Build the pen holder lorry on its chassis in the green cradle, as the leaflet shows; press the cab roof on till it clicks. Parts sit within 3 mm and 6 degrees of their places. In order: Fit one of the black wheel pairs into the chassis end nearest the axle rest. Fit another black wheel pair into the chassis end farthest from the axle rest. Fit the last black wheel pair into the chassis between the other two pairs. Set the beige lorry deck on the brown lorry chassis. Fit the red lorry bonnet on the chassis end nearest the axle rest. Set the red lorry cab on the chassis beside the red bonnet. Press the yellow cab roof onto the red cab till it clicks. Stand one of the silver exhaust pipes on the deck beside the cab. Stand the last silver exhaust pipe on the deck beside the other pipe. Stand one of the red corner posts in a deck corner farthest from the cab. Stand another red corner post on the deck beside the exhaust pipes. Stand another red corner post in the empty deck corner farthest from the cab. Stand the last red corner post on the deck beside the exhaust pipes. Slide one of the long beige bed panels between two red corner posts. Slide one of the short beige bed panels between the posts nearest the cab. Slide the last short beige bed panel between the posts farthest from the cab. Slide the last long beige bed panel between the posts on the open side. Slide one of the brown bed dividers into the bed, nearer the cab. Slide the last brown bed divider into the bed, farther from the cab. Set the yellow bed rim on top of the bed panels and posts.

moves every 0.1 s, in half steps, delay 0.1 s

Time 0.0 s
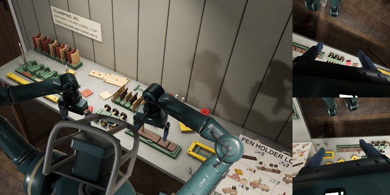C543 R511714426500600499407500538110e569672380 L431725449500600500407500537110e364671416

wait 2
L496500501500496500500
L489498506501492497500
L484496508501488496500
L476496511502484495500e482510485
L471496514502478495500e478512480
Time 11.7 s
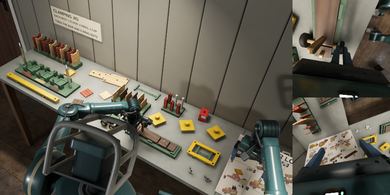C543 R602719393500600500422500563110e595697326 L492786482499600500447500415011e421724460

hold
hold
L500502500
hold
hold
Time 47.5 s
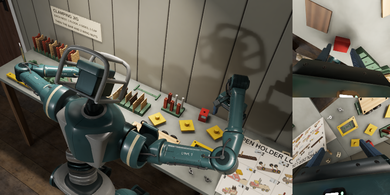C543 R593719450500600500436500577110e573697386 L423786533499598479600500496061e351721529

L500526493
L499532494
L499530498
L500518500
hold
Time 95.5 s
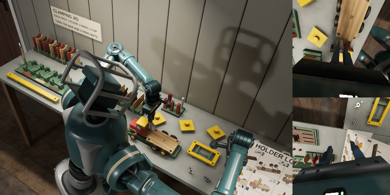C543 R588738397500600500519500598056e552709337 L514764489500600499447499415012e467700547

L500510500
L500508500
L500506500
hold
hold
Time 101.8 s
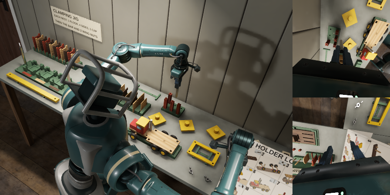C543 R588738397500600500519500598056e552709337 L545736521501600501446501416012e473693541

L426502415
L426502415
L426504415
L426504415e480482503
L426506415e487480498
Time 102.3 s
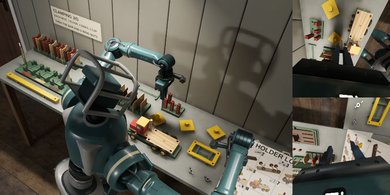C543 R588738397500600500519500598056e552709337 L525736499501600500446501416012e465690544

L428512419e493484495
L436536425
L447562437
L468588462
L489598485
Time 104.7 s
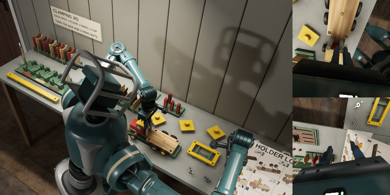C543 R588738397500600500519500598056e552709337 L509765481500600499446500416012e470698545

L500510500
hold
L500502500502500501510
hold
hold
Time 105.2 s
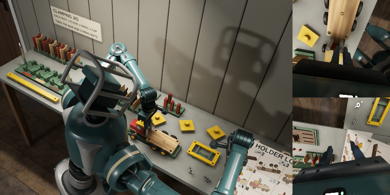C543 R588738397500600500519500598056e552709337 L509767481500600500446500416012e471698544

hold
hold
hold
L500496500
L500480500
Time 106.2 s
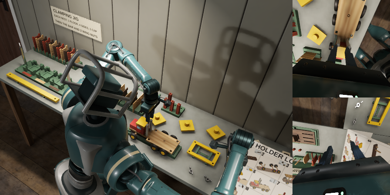C543 R588738397500600500519500598056e552709337 L516758494500600500446500416027e464697548

L547496600
L547498600
L547500603e483510510
L547502603e491508506
L547504600e500510503
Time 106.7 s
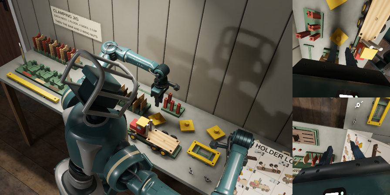C543 R588738397500600500519500598056e552709337 L527758519500600500446499416027e459701551

L546508597
L544522593
L539536582
L524546549
L510546514501500498500
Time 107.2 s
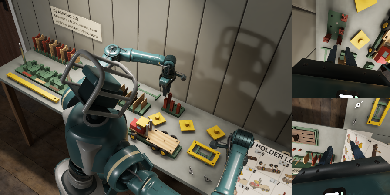C543 R588738397500600500519500598056e552709337 L537765541499600499446499416027e463707551

L503530500
L501510498
hold
hold
hold
hold
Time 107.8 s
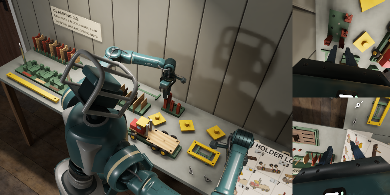C543 R588738397500600500519500598056e552709337 L538769541500600500446500416027e463708551

hold
L500512500
L500526500
L500532500
L500532500
L498532499
L498528499
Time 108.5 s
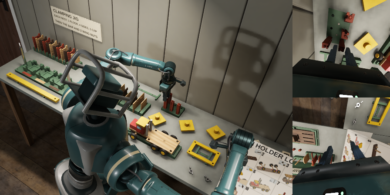C543 R588738397500600500519500598056e552709337 L537777541500600500446500416027e463712552

L500516500
hold
hold
L500500500500500500483
hold
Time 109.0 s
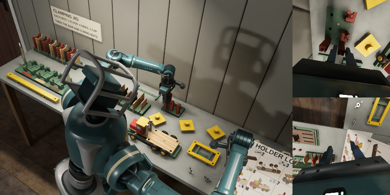C543 R588738397500600500519500598056e552709337 L537779541500600500446500416018e464713552

hold
hold
L500496500
L500476500
L500452500
L500424500
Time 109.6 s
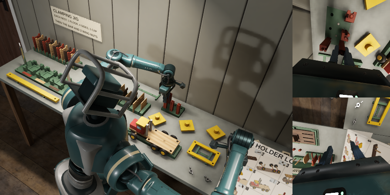C543 R588738397500600500519500598056e552709337 L538775541500600500446500416017e463711552

L501406496e497456493
L500408473e500454490
L500424446e508458486
L502456418
L503484399
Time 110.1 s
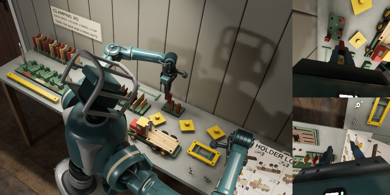C543 R588738397500600500519500598056e552709337 L538753530500600500446500416017e464700549

L504498392
L504500392
L504500392
L503500389
L503502389e543484460
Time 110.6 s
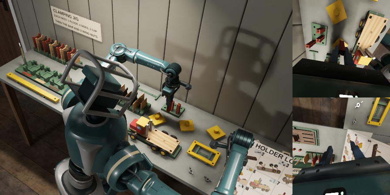C543 R588738397500600500519500598056e552709337 L539753501500600500446500416017e475697541

L502502391498500499500
L504500392
L504500392
L504500392
L503506396
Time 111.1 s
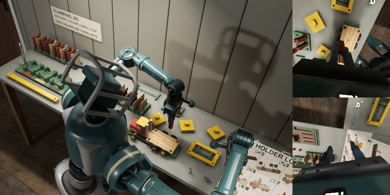C543 R588738397500600500519500598056e552709337 L539753474501600500447500415017e488694527

L502530411
L502556435
L502562467
L500550490
L500528500
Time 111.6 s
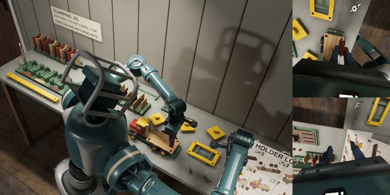C543 R588738397500600500519500598056e552709337 L540764457501600500447500415017e496699517

hold
hold
L500500500
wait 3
L502504501
L503508500500500503500
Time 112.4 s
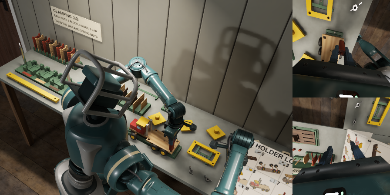C543 R588738397500600500519500598056e552709337 L540766457501600500446500416017e496700518

L503510500
L500510500
L500510500
L500508500
L500506500
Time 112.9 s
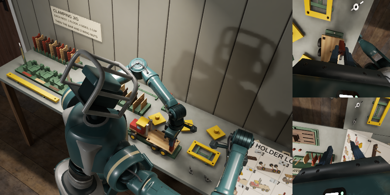C543 R588738397500600500519500598056e552709337 L540769457499600500446500416017e497701517

hold
hold
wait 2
L500504500
L500510500
hold
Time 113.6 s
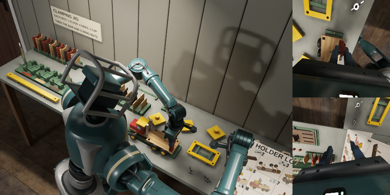C543 R588738397500600500519500598056e552709337 L540770457500600500446500416017e497702517

L500502500500500500510
L500502500500500500509
hold
hold
L500496500
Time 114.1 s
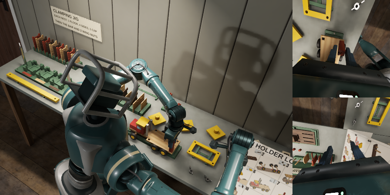C543 R588738397500600500519500598056e552709337 L540771457500600500447500415026e497702517

L500478500
L500458500
L500446503
L502446511
L503462547
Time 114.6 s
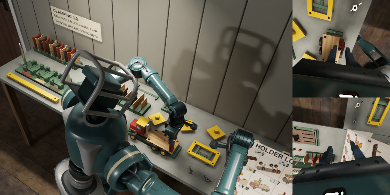C543 R588738397500600500519500598056e552709337 L540762457500600500446500416026e495697518

L507482583e466492552
L509494605e460500560
L508498609e458506559
L507502611e456508555
L509502612
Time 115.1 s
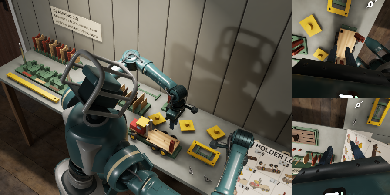C543 R588738397500600500519500598056e552709337 L542758481499600500447499416026e485698533

L510498610
L511500609
L510500610501500498500
L508500609
L508500609
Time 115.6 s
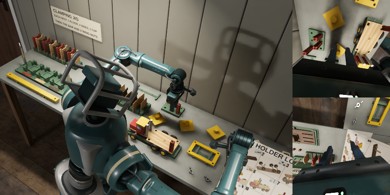C543 R588738397500600500519500598056e552709337 L544758511500600500446500416026e475701543

L508504606
L508522592
L506542571
L505552538
L502548511
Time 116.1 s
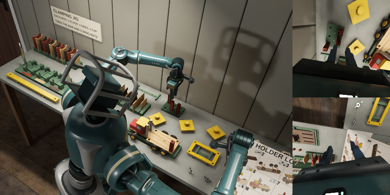C543 R588738397500600500519500598056e552709337 L546764535500600500446500416026e472707546

L502528501
L500510500
hold
hold
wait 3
L500512500
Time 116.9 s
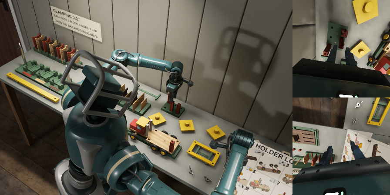C543 R588738397500600500519500598056e552709337 L546769536500600500446500416026e472709546

L498524499
L498530499
L500530500
L500530500
L500528500e503506500
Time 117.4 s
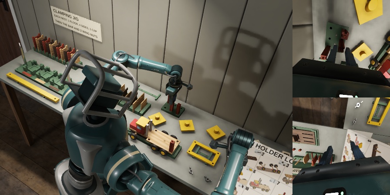C543 R588738397500600500519500598056e552709337 L546776535500600500446500416026e472712547

hold
L500504500
hold
L500500500500500500483
L500500500
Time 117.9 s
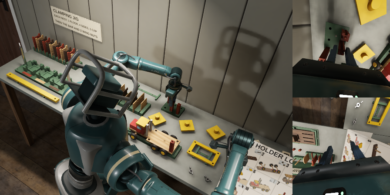C543 R588738397500600500519500598056e552709337 L546779535500600500446500416021e472712547

hold
hold
L500490500
L500470500
L493450485
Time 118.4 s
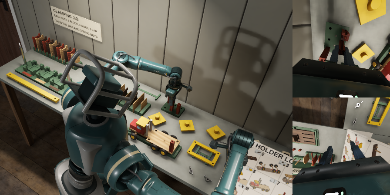C543 R588738397500600500519500598056e552709337 L546776535500600500446500416017e472711547

L483436466
L471440445
L459458427
L454476416
L455488411
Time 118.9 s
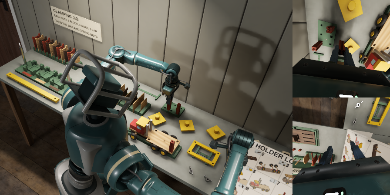C543 R588738397500600500519500598056e552709337 L538763520501600500446501416017e468703548

L454496410e498482496
L452502409e502482494
L452502412e505486493
L454504413e513490489
L462508429e515494489
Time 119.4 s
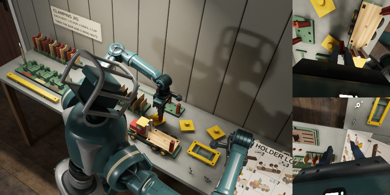C543 R588738397500600500519500598056e552709337 L524763493501600500446500416017e469699546

L477516457e513500492
L491518479
L497510493498500499500
hold
L500500500
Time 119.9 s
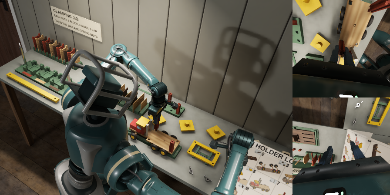C543 R588738397500600500519500598056e552709337 L522766489501600499446500416017e471700545

hold
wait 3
L500506500500498503500
L503510500
L503512500500500503500
L501510498
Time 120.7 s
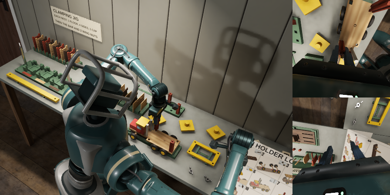C543 R588738397500600500519500598056e552709337 L522767489499600500447499415017e472701544

L500510500
L500510500
hold
hold
hold
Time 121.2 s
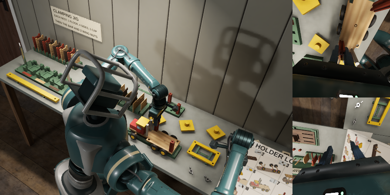C543 R588738397500600500519500598056e552709337 L522769489499600500447499415017e473702544

L500506500
L500510500
hold
L500504500498500499510
L500504500500500500509
hold
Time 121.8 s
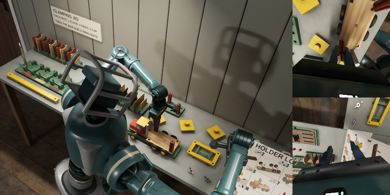C543 R588738397500600500519500598056e552709337 L522771489500600499447499415026e473702544

L500498500500500500500
L500496500
L500480500
L500460500
L502448504
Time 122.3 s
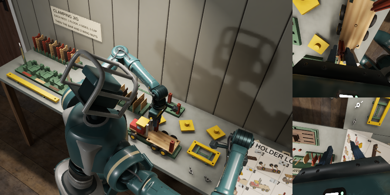C543 R588738397500600500519500598056e552709337 L522768489499600500447499415026e472700544

L503448512
L516462543
L527480579
L532494597
L534498600e476508517
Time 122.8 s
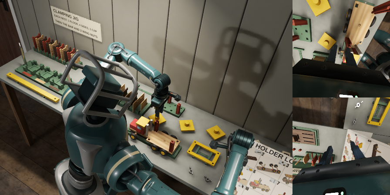C543 R588738397500600500519500598056e552709337 L526758501499600499447499415026e466699548

L536500602e482506512
L537500600501500498500
L536502602
L536500602
L534500600
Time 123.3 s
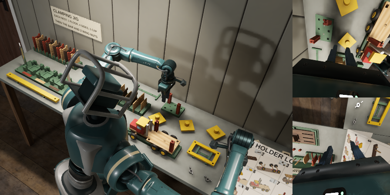C543 R588738397500600500519500598056e552709337 L536758529499600499447499415026e464702550

L536504597
L533522588
L525542572
L514550539
L505546513
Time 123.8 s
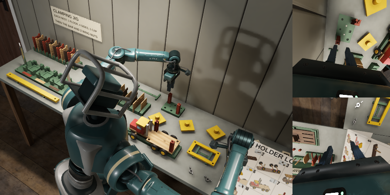C543 R588738397500600500519500598056e552709337 L544764551499600499447499415026e469708548

L503528500
hold
hold
hold
hold
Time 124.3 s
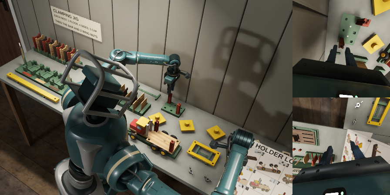C543 R588738397500600500519500598056e552709337 L544769552500600500447500415026e469710548

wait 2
L500512500
L500524500
L500530500
L500530500
L500530500
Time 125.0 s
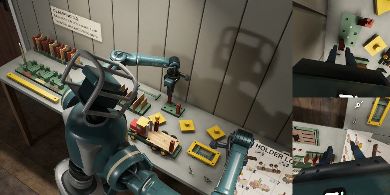C543 R588738397500600500519500598056e552709337 L544775552500600500447500415026e469713549

L500526500
L500514500
hold
hold
L500500500500500500483
hold
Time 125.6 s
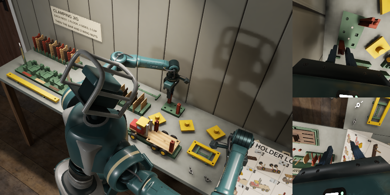C543 R588738397500600500519500598056e552709337 L544778552500600500447500415026e469714549

hold
hold
L500496500
L501478498
L500456493
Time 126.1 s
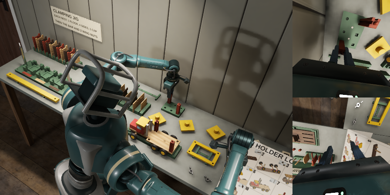C543 R588738397500600500519500598056e552709337 L544777552500600500447500415017e469713549

L502438470
L504434444e500462493
L507452419e505466489
L507476401498500499500e514478488
L507492394e518488486
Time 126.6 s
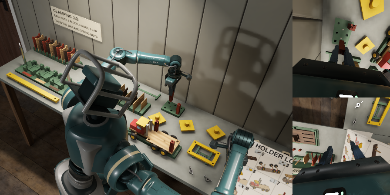C543 R588738397500600500519500598056e552709337 L545764538500600500447500415017e471705547

L507498394e527488480
L506500391
L508500393
L508500393
L507500394
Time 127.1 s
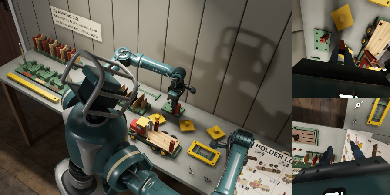C543 R588738397500600500519500598056e552709337 L547763506500600500447500415017e479703539

L507500394
L507500394
L507502394
L507506401
L505514427
